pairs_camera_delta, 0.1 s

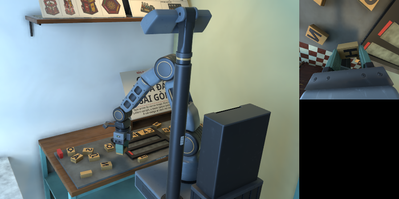R -134 238 1357, -4 93 36, 32 -33 89, 49. Base. Camera 790, 4 -94 -35

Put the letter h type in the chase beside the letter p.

position x=+1 y=-15 z=+34 rotation rx=+0.0 ry=+22.2 rz=+9.1 grip=-9 | base forward=+0 left=+0 turn_left=+0.0
